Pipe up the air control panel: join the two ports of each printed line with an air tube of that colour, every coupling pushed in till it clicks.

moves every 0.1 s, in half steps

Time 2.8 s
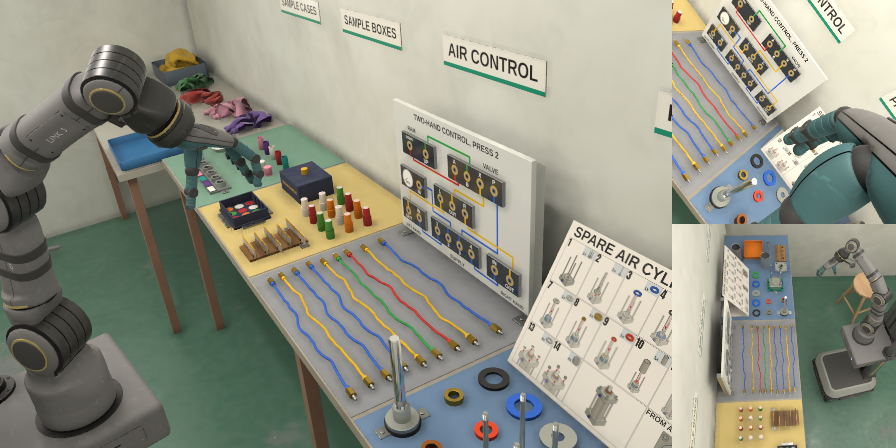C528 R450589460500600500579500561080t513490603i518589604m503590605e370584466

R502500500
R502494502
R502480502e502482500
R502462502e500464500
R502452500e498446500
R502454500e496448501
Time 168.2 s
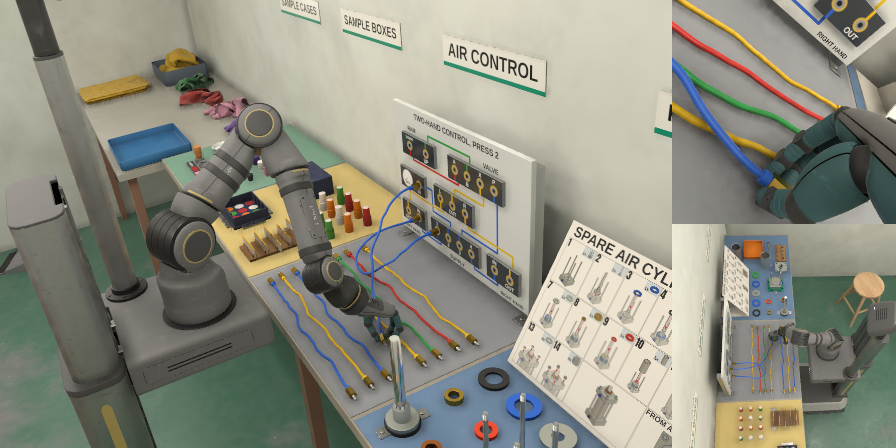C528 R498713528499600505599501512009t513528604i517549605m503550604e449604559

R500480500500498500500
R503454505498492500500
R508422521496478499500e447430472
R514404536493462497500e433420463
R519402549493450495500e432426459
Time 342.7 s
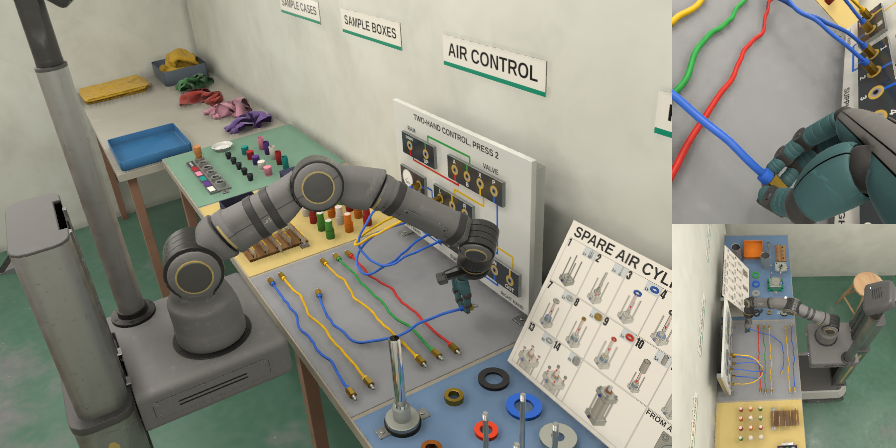C528 R541700533509599488481514597009t513529604i518551605m503551604e477615513

R469428556503458465500
R477438556505458464500
R507458560506462468500
R539482561505468476500
R563502554503478485500
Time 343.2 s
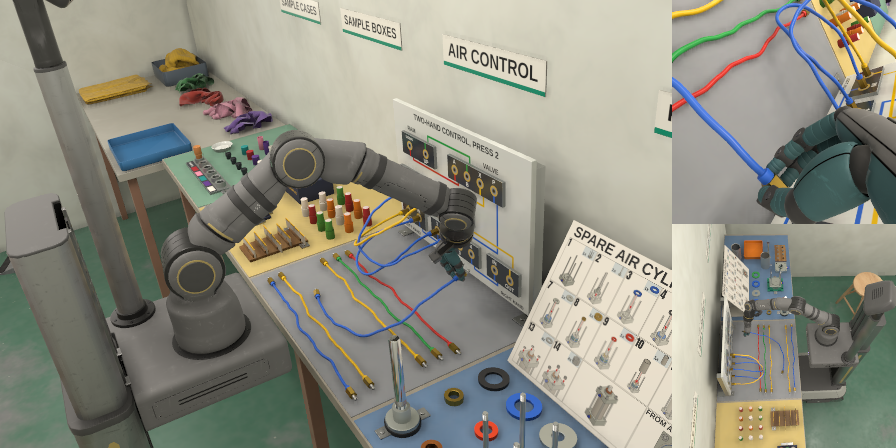C528 R542690545533594496459518590009t513529604i518551605m503551604e470604516

R566512541502486491500
R544510525
R523506512
hold
R502500500500500500500
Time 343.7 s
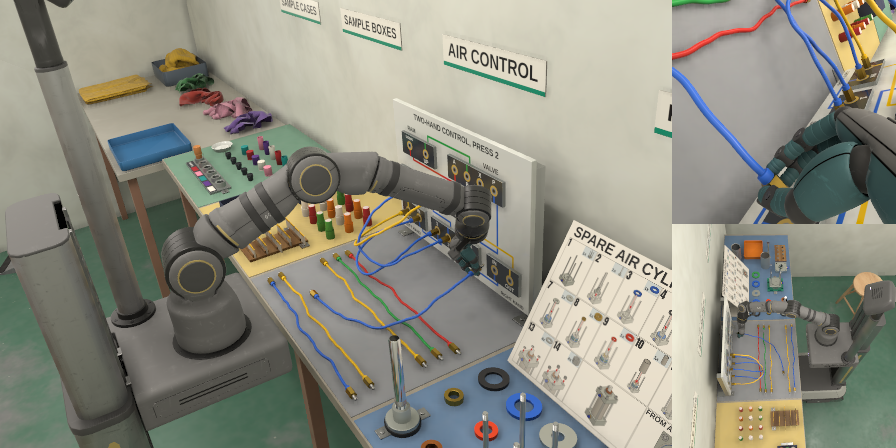C528 R549692550535594498456518588009t513529604i518551605m503551604e475613518

hold
Rt502516494
hold
R504504497
R511514494500498500500
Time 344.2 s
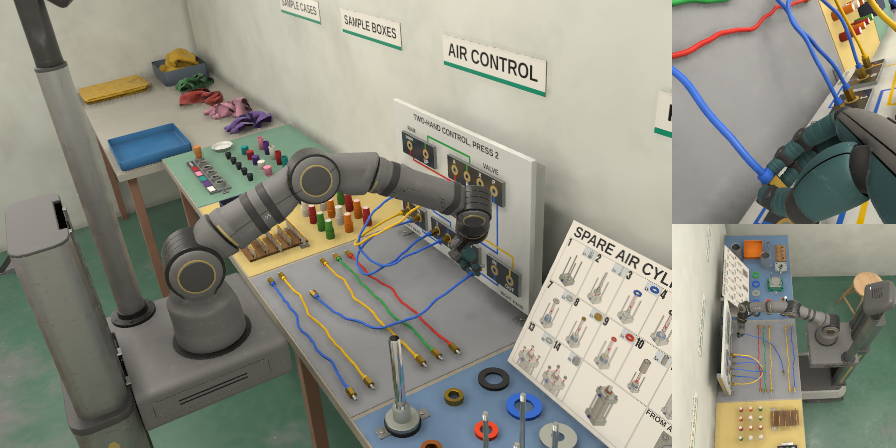C528 R549692550535594498456518588009t513529604i518551605m503551604e475613518

R519524492502498500500
R525528493
R528522498502498500500t501510497i499493498m500497499
R528514506
R524504507
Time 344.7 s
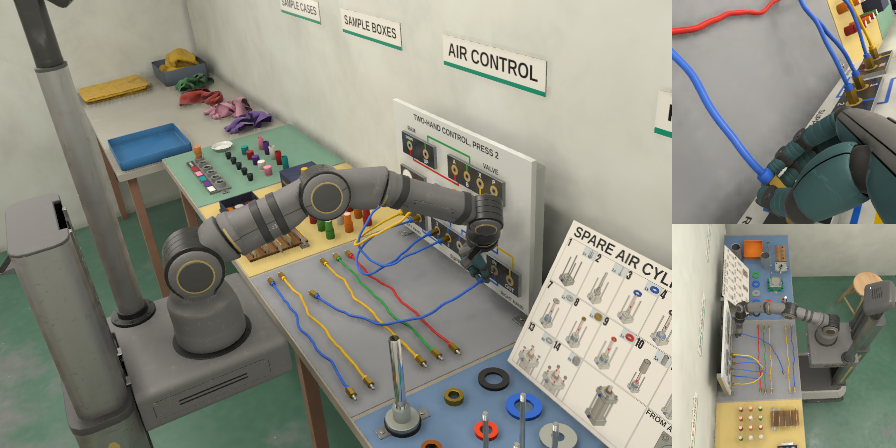C528 R554696549535594499454517587009t513529604i518551605m503551604e479621517

Rt501511496
R507498503
hold
Rt501513496i500491497m500495499
Rt500515495i500489496m500495498
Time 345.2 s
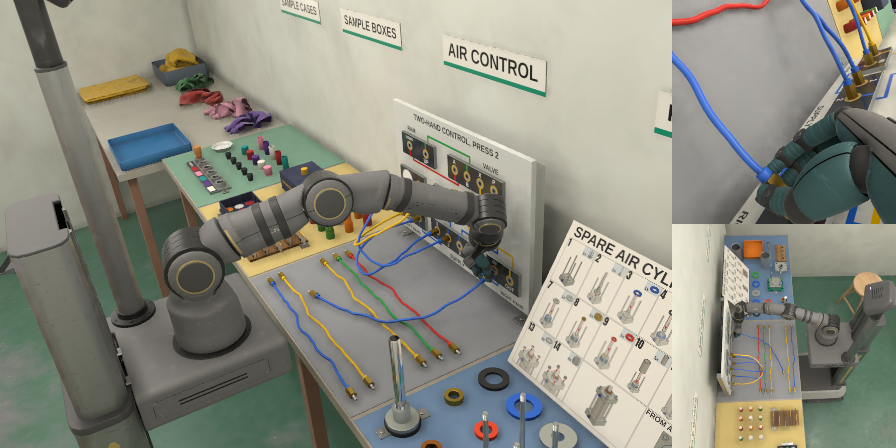C528 R556696550535594499454518587009t514530604i518551605m503551605e480624517

hold
Rt500513496i499491497
R500496500t500511496i499492497m501497499
R500494498t499510497i499493498
R500490498t499509497m500498499
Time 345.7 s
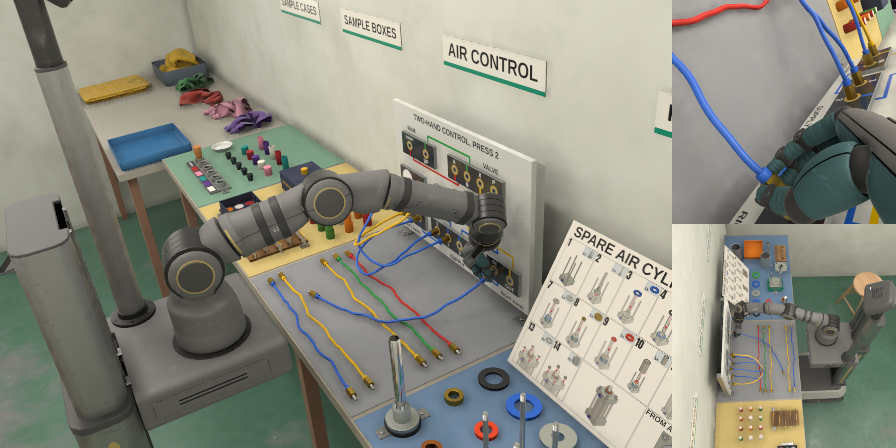C528 R556696550535594499454518587009t514529604i518551605m504551605e480624517

R500488500t499508497i500494498
R500488500
R500488502t499507498
R500490500i499495498
R500492502
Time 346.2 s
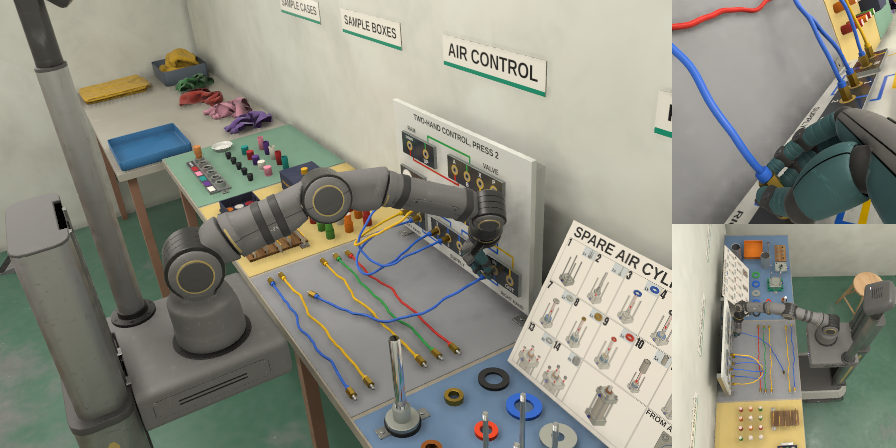C528 R555694550535594499455518587010t514529604i518551605m503551605e479623517

hold
hold
hold
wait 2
Rt499510497i500493498m501496499
R502498500t500520492i499487495m501493497
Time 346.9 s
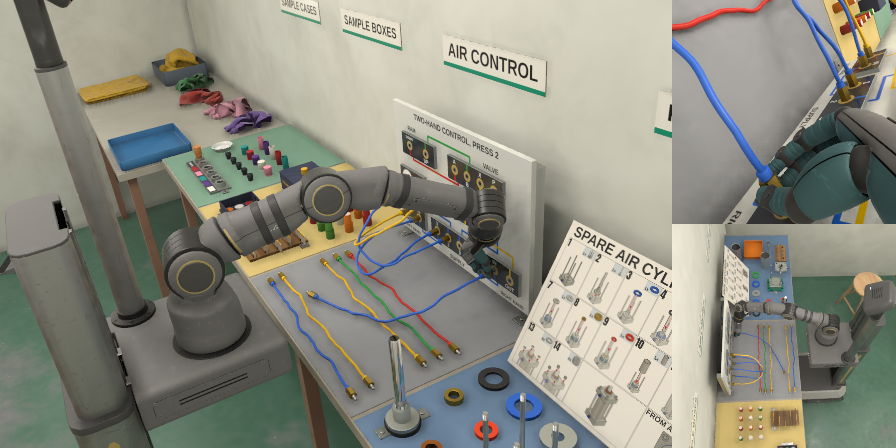C528 R555694550535594499455518587009t514529604i518551605m503551605e479623517

R504496501t502530484i499480491m501489495
R506498501t502531484i499479491
R509498502i499479490m500489494
R509498502i500478490
R511498502m501488494
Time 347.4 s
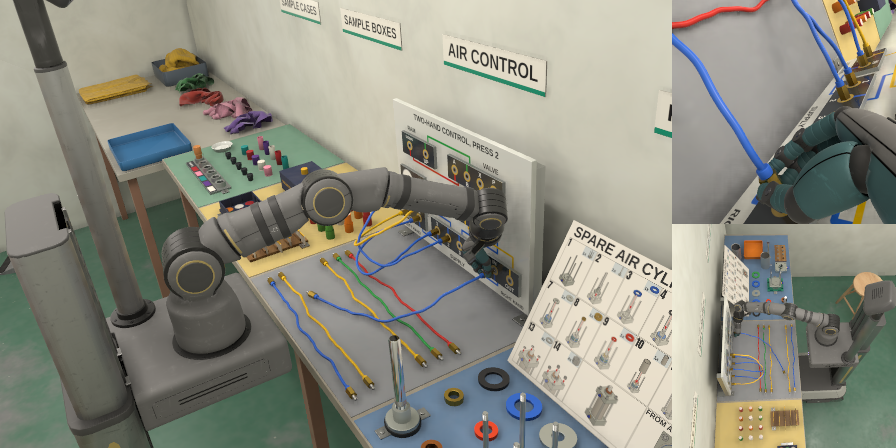C528 R556694550535594499454518587007t514531604i518551605m503551605e480624517

Rt501529484
R511498502
R511496502
hold
R508498500
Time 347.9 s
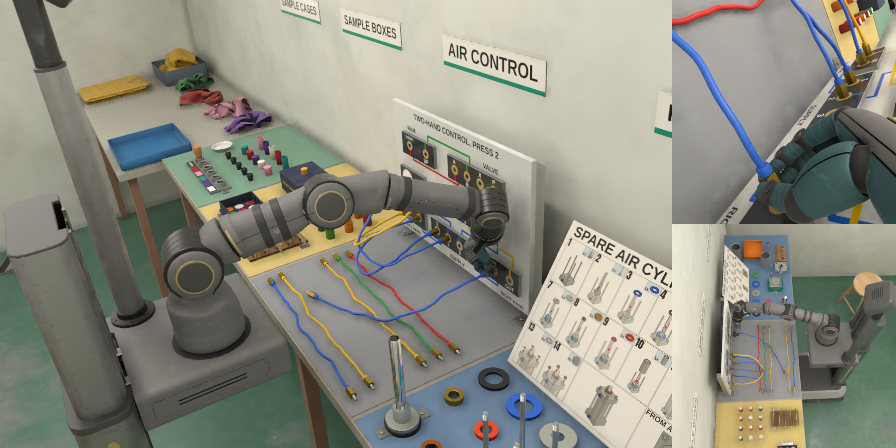C528 R557694551535594499454517587007t516531604i518551605m505551605e480626517

R508498500
hold
Rt499528485
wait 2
R504498499t499515494i499488496m499494498
R499498496t501500500i500499500m500499500
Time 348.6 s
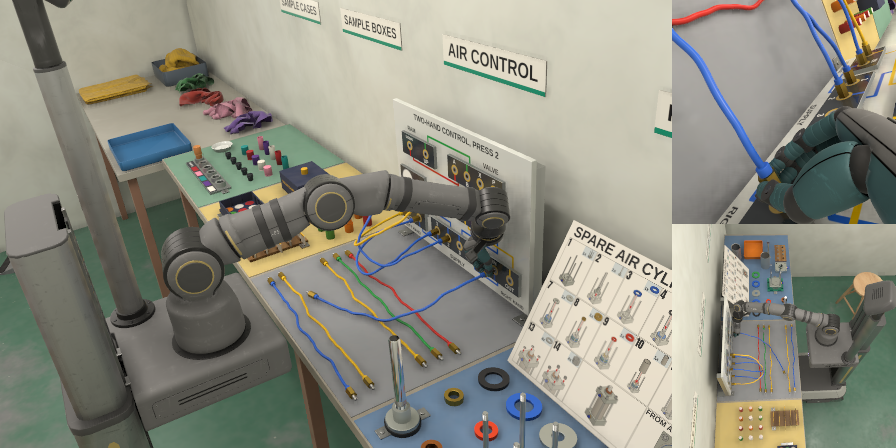C528 R557694551535594500454517587007t516531604i518551605m505551605e480626517

Rt500499500i500501500m500501500
Rt500499500i500501500m501501500
Rt500499499i500502499m500502499
R500500498502500498500t500498499i500502499m500502499
R497500496505498487500t498493500i500504499m499505499
